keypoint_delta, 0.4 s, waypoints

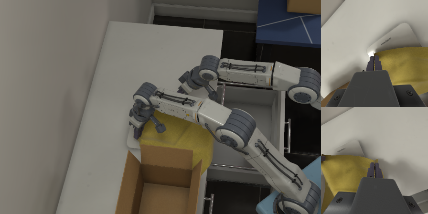R -28 1475 966, -48 87 14, 59 19 78, 2. L -160 1475 813, -21 98 -1, 62 14 77, 2. Camera 1990, -5 85 53, 100 6 0

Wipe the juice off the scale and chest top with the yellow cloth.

R505506523490491510487491501 L484503538498499500500500510
